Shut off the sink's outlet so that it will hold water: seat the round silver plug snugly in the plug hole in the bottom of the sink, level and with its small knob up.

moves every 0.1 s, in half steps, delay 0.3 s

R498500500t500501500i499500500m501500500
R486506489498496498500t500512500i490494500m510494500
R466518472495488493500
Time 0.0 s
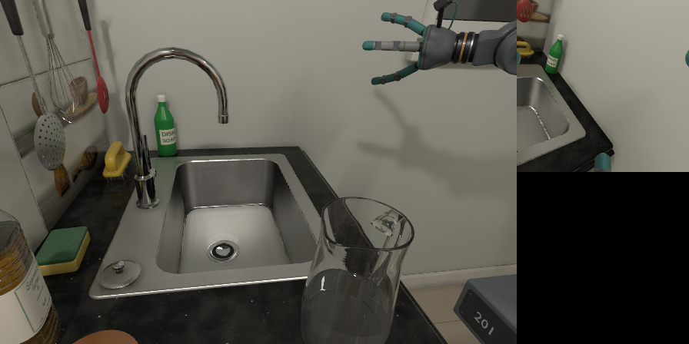C527 R570511432416507554554511583142t500418647i571541647m429541647e626454339

R441532451492478488500t500510499i491495499m509495499
R422544434491470484500t500507499i491495499m509495499
R411550426489464480500t500506500i490495500m510495500
R408550421490462476500t500505500i490494500m510494500
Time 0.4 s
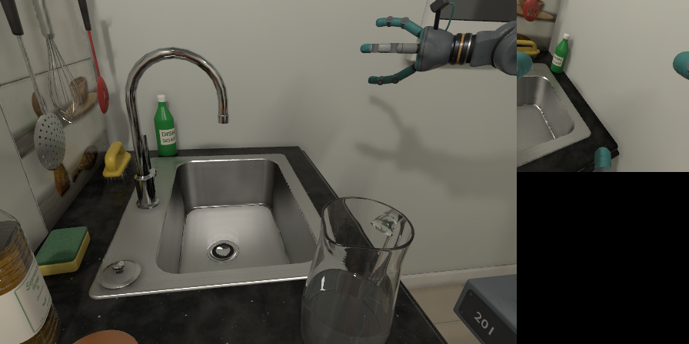C527 R565513428413511549550512586124t500430647i560535647m440535647e625454339

R408548421490460474500t500506500i489494500m511494500
R410546424493460472500t500507500i490494500m510494500
R411544426493460472500t500508500i490494500m510494500
R413542428495462471500t500509500i490494500m510494500
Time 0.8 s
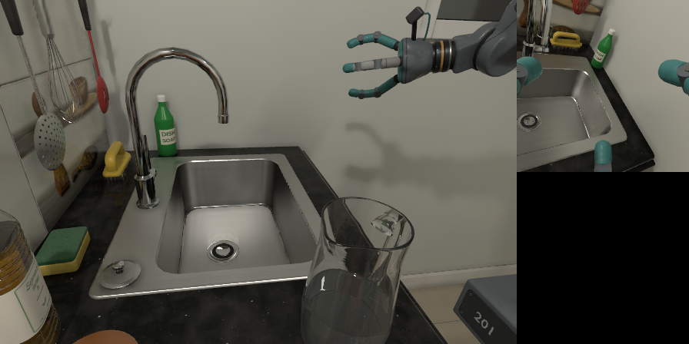C527 R549522415407524529532512594100t500438646i548528647m452528647e622455340

R413542428497462469500t500509500i490494500m510494500
R411542428501462468500t500509500i490494500m510494500
R407544429503464468500t500511500i490494500m510494500
R403544429507464469500t500512500i490494500m510494500
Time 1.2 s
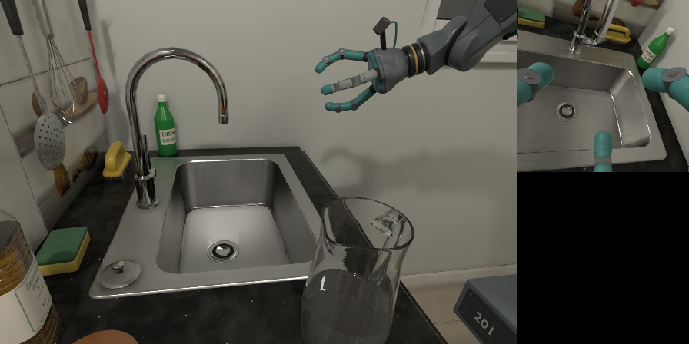C527 R534531402409541506512512599075t500449646i536521647m464521647e616456342

R399546428511466469500t500512500i490494500m510494500
R396548430513466472500t500512500i495497500m505497500
R394550429515468474500t500512500i496498500m504498500
R392552431516470476500t500503499i495497498m505497498
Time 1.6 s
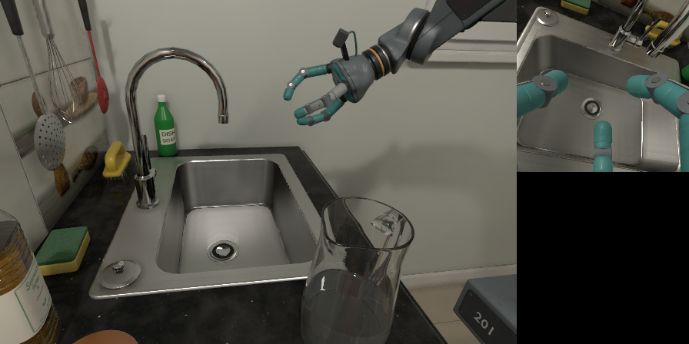C527 R518539389419557490493508599047t500463647i525514647m475514647e607458344

R392554431519472481500t500510496i484491493m516491493
R392554431521474483500t500504499i496498498m504498498
R392554431521476485500t500511497i490494495m510494495
R394554431522476488500t500499503i508505504m492505504
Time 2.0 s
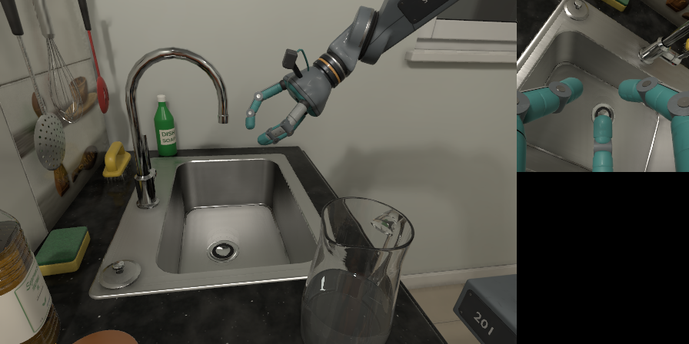C527 R499548377431570482475501597028t500473645i517510645m483510645e593462346

R394556433522478492500t500500501i500500501m500500501
R394556433523478494500t500496502i509505504m491505504
R394556431523478496500t500498501
R394556429525478498500
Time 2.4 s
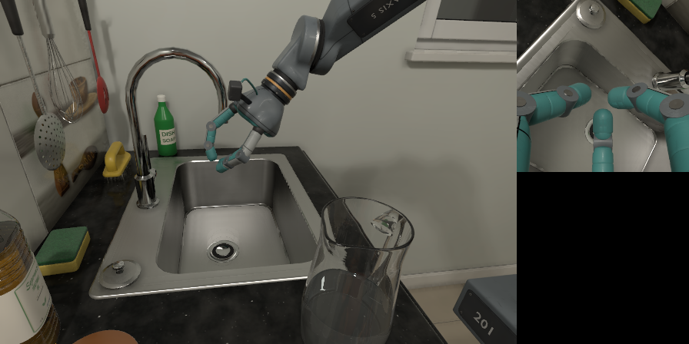C527 R481558366440578482461492592023t500478646i515509645m485509645e578469345

R402554433522480502500
R411550438522482504500
R428540447517484505500
R444532458513486504500
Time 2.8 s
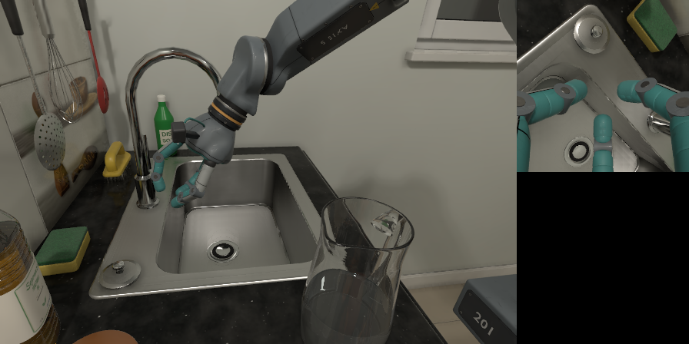C527 R463569355445582485449481584031t500476647i520512646m480512646e563479341

R464520472510490504500
hold
hold
R500498498
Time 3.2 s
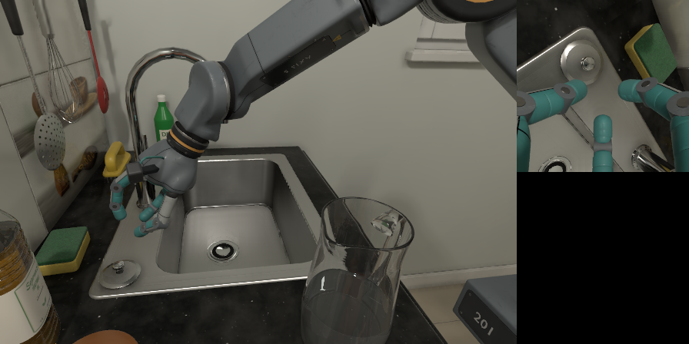C527 R452575347444582488443472577032t500476647i520512646m480512646e554487337

hold
hold
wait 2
R502496500
R504496501
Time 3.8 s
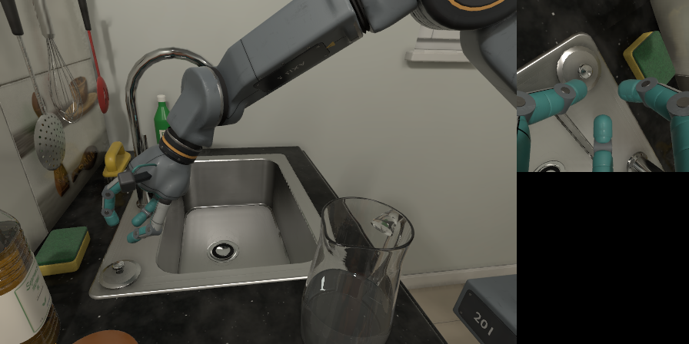C527 R451576346444582488442471576032t500476647i520512646m480512646e554488337

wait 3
R500500500
R494514497500498500500
R491532494500494498500
R486548489501492496500
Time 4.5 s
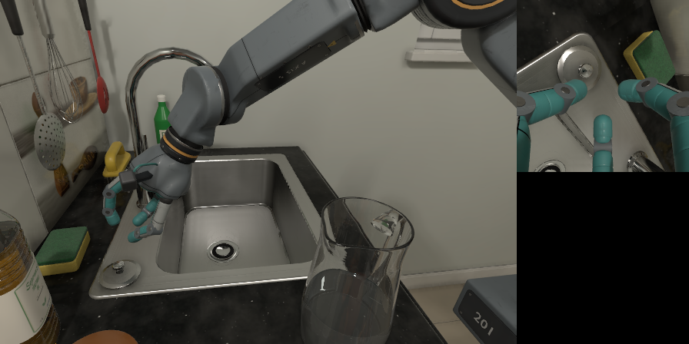C527 R451575347444582488442471576032t500476647i520512646m480512646e554487337

R484556489501490496500
R482560487501488496500
R482560489501490496500
R481550491500492498500
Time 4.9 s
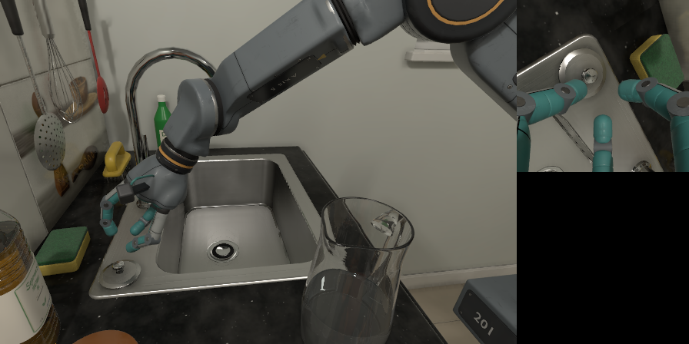C527 R449582345446583486439472574032t500476647i520512646m480512646e550492337

R483538493
R489524496
R492516497
hold
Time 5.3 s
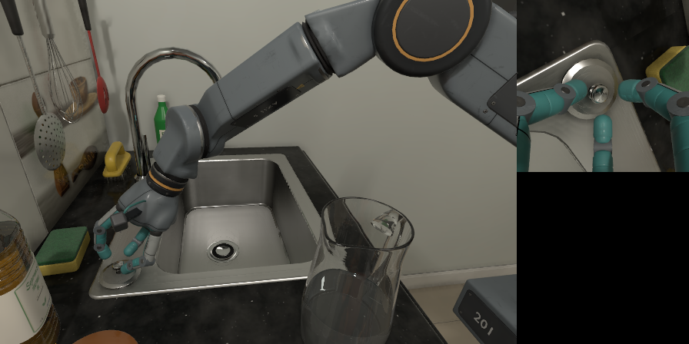C527 R445592343448584484434473571032t500476647i520512646m480512646e545500338

hold
R500500500
hold
hold
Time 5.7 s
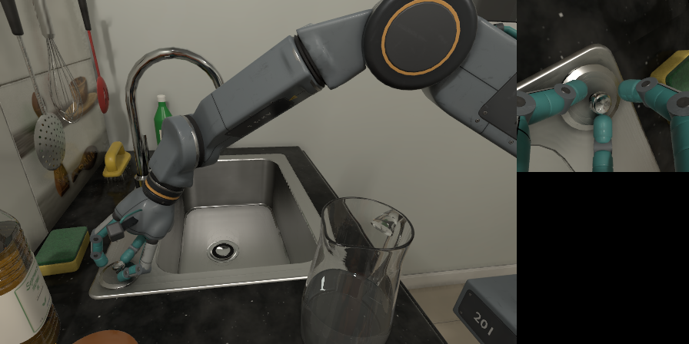C527 R444594343448584484434473570032t500476647i520512646m480512646e544502338

Rt500505500i496498500m504498500
hold
Rt500505500i496498500m504498500
Rt500505500i496497500m504497500
Rt500505500i496497500m504497500
Rt500500499i496497500m500499500
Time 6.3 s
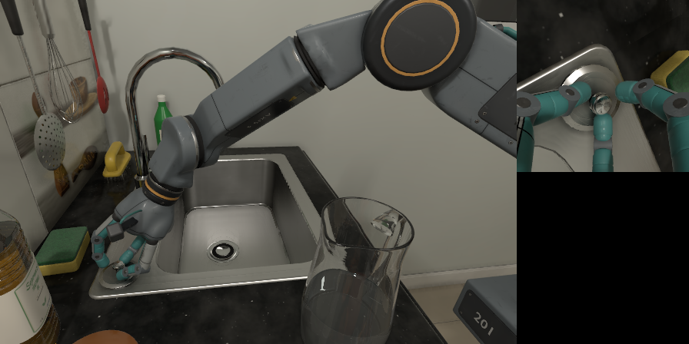C527 R444594343448584484434473570023t500481647i517510647m483510647e543502338

Rt500499500i495498500
Rt500508497i493496496m509495496
Rt500515494i486492491m517490491
Ri486492491m517490491
hold
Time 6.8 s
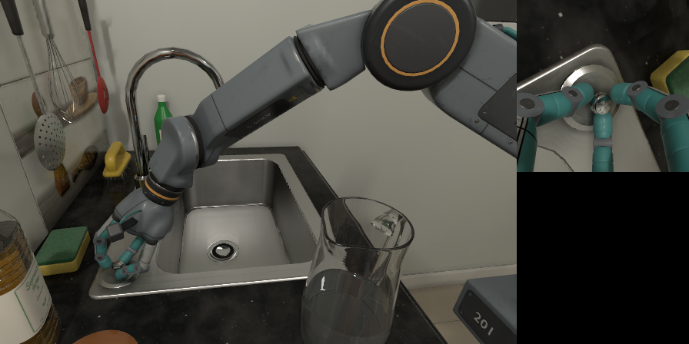C527 R444594343448584484434473570020t500482647i514508647m483509647e543502338

R502494500
R502488500
R502480500
R502470502
